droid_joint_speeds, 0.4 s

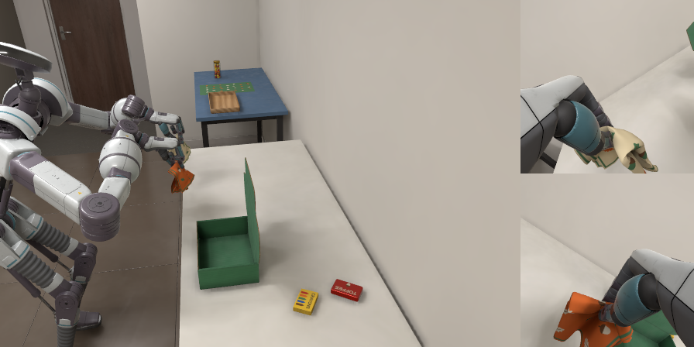R joints 91 43 -72 136 20 -97 79, 637 -63 254, 35 0 -94, 94 -2 35, 0, tips 20 46 155, 25 66 155, 9 56 79. L joints 60 51 -35 139 24 -88 55, 636 192 256, 34 -1 -94, -94 1 -34, 0, tips 22 -46 154, 26 -65 155, 9 -56 79. Torso joints 465. Base. Camera 739 -1674 1041, 13 87 -47, 99 -16 -3

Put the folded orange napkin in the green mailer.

[0.00, 0.00, 0.00, 0.00, 0.00, 0.00, 0.00, 1.00, 0.000, 0.000, 0.000, 0.000, 0.000, 0.000, 0.000, 0.000, 0.000, 0.00, 0.00, 0.00, 0.00, 0.00, 0.00, 0.00, 1.00, 0.000, 0.000, 0.000, 0.000, 0.000, 0.000, 0.000, 0.000, 0.000, 0.000, 0.056, -0.175, -0.002]
